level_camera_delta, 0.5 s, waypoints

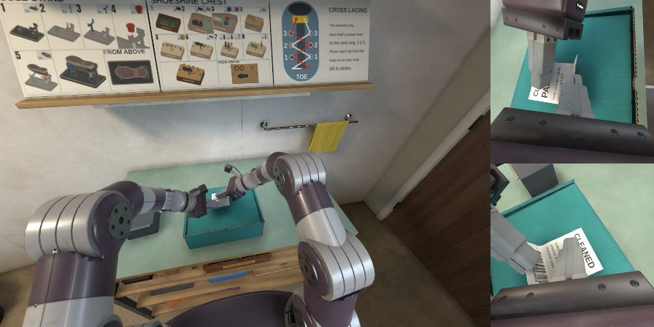R -112 570 470, -76 64 9, 12 0 99, 0. L -112 556 409, 65 65 39, 18 37 -91, 0. Base. Camera 703, 0 64 77, 100 0 0

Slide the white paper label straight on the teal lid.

R501503500500500500501 L500500501500500500516 B500500500
